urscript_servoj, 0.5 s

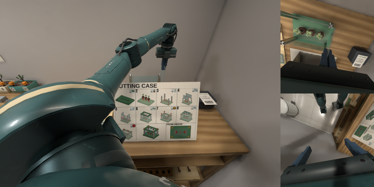R joints 131 39 -94 113 -52 98 -104, 329 -125 383, 0 0 -100, 0 100 0, 110. L joints 95 41 -80 33 -99 101 46, 584 483 243, 0 1 -100, 81 -58 0, 2. Torso joints 477. Base. Head 53 38. Camera 81 69 537, 47 62 -62, 80 -61 0
servoj([2.2886, 0.6800, -1.6326, 1.9750, -0.9020, 1.7064, -1.8170]) # right
rq_move(0) # right
servoj([1.6630, 0.7216, -1.3982, 0.5837, -1.7341, 1.7542, 0.8022]) # left
rq_move(250) # left
set_torso([0.477])
set_base([0.000, 0.000, 0.0000])
set_head([0.9199, 0.6706])

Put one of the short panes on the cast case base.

servoj([1.6162, 0.7388, -1.3945, 0.6175, -1.7269, 1.7145, 0.8194]) # left
rq_move(254) # left
set_base([0.000, 0.000, -0.0005])
